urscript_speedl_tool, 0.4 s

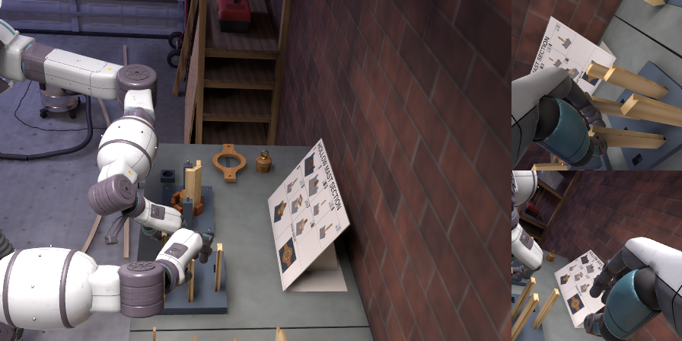R -62 929 917, 22 87 45, 39 -50 77, 26, tips 21 35 153, 30 81 155, 6 81 154. L -155 1077 1163, -4 88 47, -100 0 -8, 7, tips 22 -44 153, 30 -72 154, 5 -71 154. Base. Camera 1273, 5 59 81, 100 -8 0

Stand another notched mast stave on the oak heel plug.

speedl(in_tool([0.000, 0.000, 0.000, 0.00, 0.00, 0.00]), a=5) # right
rq_move(199) # right
set_thumb([0.000, 0.000, 0.000]) # right
set_index([0.000, 0.000, 0.000]) # right
set_middle([0.000, 0.000, 0.000]) # right
speedl(in_tool([-0.128, 0.005, -0.155, 0.25, 0.00, 0.50]), a=5) # left
rq_move(255) # left
set_thumb([0.000, 0.000, 0.000]) # left
set_index([0.000, 0.000, 0.000]) # left
set_middle([0.000, 0.000, 0.000]) # left
set_base([0.000, 0.000, 0.000])
